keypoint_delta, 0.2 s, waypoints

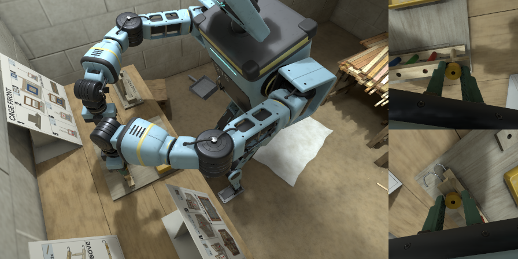R -335 756 558, 0 100 0, 99 0 11, 29. L -242 757 390, 0 100 0, 12 0 -99, 25. Base. Camera 886, 1 81 59, 100 -1 0

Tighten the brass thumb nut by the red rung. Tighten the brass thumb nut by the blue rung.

R500498500483500494517500506 L500498500507500480493500520 B500500500
